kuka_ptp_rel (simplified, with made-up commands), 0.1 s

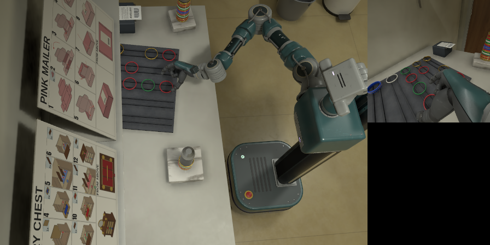R joints 50 69 -59 123 22 -78 137, 570 -279 95, 63 29 -72, 41 -91 -1, 51, tips 15 2 125, 15 92 126, 6 43 74, -10 40 66, -21 39 60. Torso joints 622. Base. Camera 687 458 1514, -11 -36 -93, -99 10 8

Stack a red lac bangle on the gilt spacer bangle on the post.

PTP_REL {A1 -1.38, A2 -0.62, A3 -0.43, A4 -0.89, A5 -1.76, A6 0.25, A7 1.47}
GRIP(51.1)
